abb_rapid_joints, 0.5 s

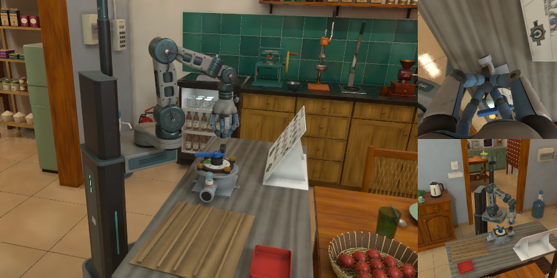R joints 87 -73 -13 130 0 62 103, 311 -226 193, 1 0 -100, -45 -89 0, 23, tips 0 -21 156, 20 0 156, 0 21 157, -22 0 156. Torso joints 581. Base. Camera -637 -1403 705, 56 76 -34, 81 -58 3
MoveAbsJ [86.9,-72.7,-12.6,130.4,-0.4,61.9,103.0], vmax, fine, tool0;
g_MoveTo 23.0;
Set_thumb [0.0,-21.1,155.7];
Set_index [20.2,0.0,156.3];
Set_middle [0.0,20.9,156.5];
Set_ring [-21.9,0.0,156.3];
Set_torso [580.6];
Set_base [0.0,0.0,0.0];

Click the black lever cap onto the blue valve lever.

MoveAbsJ [99.5,-65.8,-16.3,129.1,-0.1,67.2,83.2], vmax, fine, tool0;
g_MoveTo 7.9;
Set_thumb [0.0,-0.6,144.3];
Set_index [-11.7,0.0,134.4];
Set_middle [-1.0,-13.1,133.5];
Set_ring [10.9,0.0,135.2];
